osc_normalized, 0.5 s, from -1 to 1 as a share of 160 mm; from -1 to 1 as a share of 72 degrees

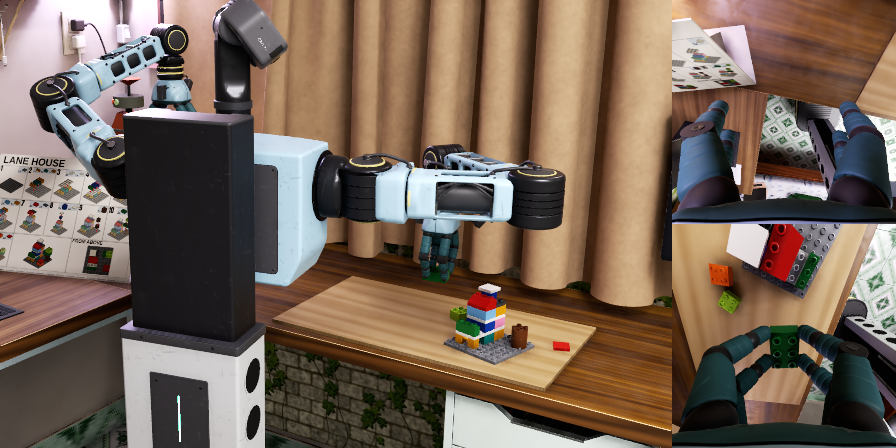R 348 -305 902, 1 1 -100, -100 5 0, 25, tips 18 -20 130, 19 21 131, -19 21 131, -19 -20 130. L 452 349 1106, 0 0 -100, 0 -100 0, 112, tips 19 66 131, 19 -66 131, -19 -66 131, -19 66 131. Base. Camera -1283 -651 1453, 91 32 -27, 33 -94 1

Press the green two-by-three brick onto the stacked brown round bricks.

[-0.024, -0.765, -0.108, -0.004, 0.001, -0.272, 0.81, 0.000, 0.000, 0.000, 0.000, 0.000, 0.000, 0.000, 0.000, 0.000, 0.000, 0.000, 0.000, 0.000, -0.002, 0.001, 0.000, 0.000, 0.000, -1.00, 0.000, 0.000, 0.000, 0.000, 0.000, 0.000, 0.000, 0.000, 0.000, 0.000, 0.000, 0.000, 0.000, 0.000, 0.000]
